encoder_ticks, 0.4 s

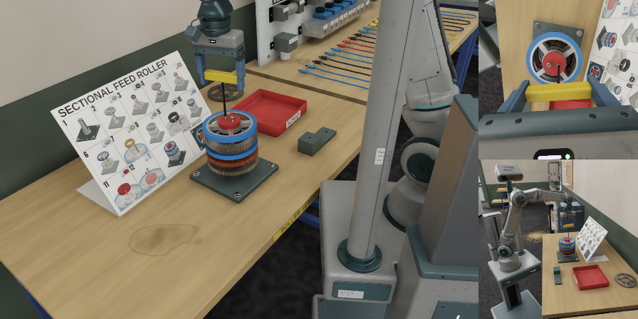R joints -51 17 26 87 -8 77 -84, 218 462 281, 1 0 -100, 31 95 0, 89. Torso joints 459. Base. Camera -630 281 682, 79 15 -59, 13 -99 -7
1464,2239,2339,3043,1961,2929,1087,89,459,0,0,2048

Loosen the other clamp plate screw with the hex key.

1543,2255,2440,3042,1929,2937,532,79,459,0,0,2048
